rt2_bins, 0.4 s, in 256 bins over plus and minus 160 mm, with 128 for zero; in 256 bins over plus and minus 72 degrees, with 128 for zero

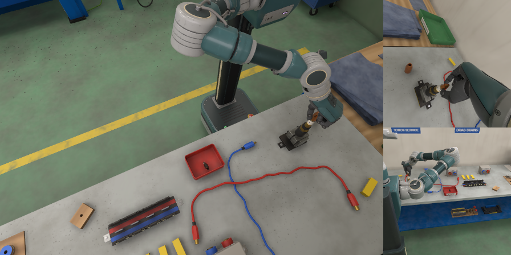R 530 -95 1005, 0 -1 -100, 78 63 0, 6, tips 15 31 124, 16 60 125, 6 44 74, -10 40 66, -22 40 59. Base. Camera 669 -594 1608, -43 16 -89, 42 91 -3

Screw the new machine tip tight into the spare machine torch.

0 127 128 128 128 128 70 249 128 130 127 128 126 127 128 128 128 128 128 128 128 128 128 128 128 128
